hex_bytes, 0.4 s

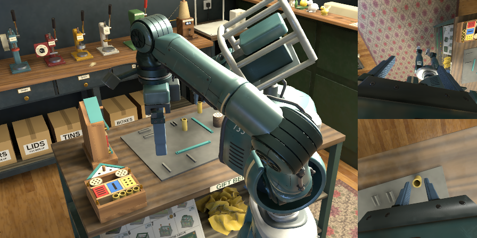R 63 857 1772, -11 97 22, 89 0 45, 35. L -59 399 680, 0 100 0, -7 0 100, 110. Base. Camera 935, -2 48 88, 100 5 0

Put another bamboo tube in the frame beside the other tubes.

7F080783A800800800ADE800800800800800800000800800800
